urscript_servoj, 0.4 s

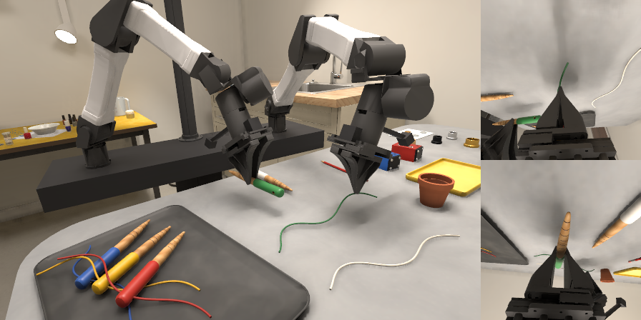R joints 49 29 99 25 107 30, 382 21 55, 51 13 -85, -25 97 0, 15. L joints 10 53 56 66 68 -74, 541 187 50, 2 -39 -92, 100 8 -1, 0. Camera 899 -231 312, -86 38 -34, 43 90 -6
servoj([0.8493, 0.5029, 1.7278, 0.4406, 1.8731, 0.5247]) # right
rq_move(205) # right
servoj([0.1775, 0.9172, 0.9836, 1.1435, 1.1787, -1.2944]) # left
rq_move(255) # left

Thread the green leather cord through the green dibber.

servoj([0.8493, 0.4912, 1.7165, 0.4657, 1.8731, 0.5247]) # right
rq_move(221) # right
servoj([0.1775, 0.9115, 0.9620, 1.1687, 1.1788, -1.2944]) # left
